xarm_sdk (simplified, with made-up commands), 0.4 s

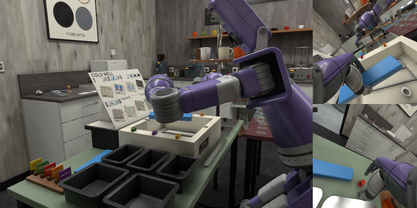R 601 -479 71, 0 0 -100, 96 -29 0, 36, tips 15 12 124, 15 81 126, 6 44 74, -10 41 66. L 478 8 157, 5 -17 -98, -24 96 -18, 30, tips 15 -15 124, 14 -75 125, 6 -45 62, -10 -43 56. Base. Camera 2 1008 426, 48 -86 -19, -88 -48 -2
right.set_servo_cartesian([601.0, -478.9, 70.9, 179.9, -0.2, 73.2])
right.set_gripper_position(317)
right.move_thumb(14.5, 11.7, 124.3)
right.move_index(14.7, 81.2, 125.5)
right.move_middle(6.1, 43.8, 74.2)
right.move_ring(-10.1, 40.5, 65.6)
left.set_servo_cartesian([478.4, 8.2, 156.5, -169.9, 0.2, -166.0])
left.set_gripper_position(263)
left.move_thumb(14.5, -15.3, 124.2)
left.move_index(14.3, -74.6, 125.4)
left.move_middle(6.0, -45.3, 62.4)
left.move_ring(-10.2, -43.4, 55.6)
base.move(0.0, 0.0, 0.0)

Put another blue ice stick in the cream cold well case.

right.set_servo_cartesian([614.0, -493.6, 65.9, 179.8, 0.3, 69.9])
right.set_gripper_position(319)
right.move_thumb(14.6, 12.3, 124.4)
right.move_index(14.7, 81.4, 125.5)
right.move_middle(6.1, 43.8, 74.3)
right.move_ring(-10.1, 40.6, 65.5)
left.set_servo_cartesian([453.3, -78.0, 129.8, -168.5, 0.1, -178.5])
left.set_gripper_position(126)
left.move_thumb(15.3, -34.2, 120.6)
left.move_index(17.5, -57.1, 122.3)
left.move_middle(6.0, -44.5, 62.9)
left.move_ring(-10.2, -43.5, 55.6)
base.move(0.1, 0.0, 0.0)
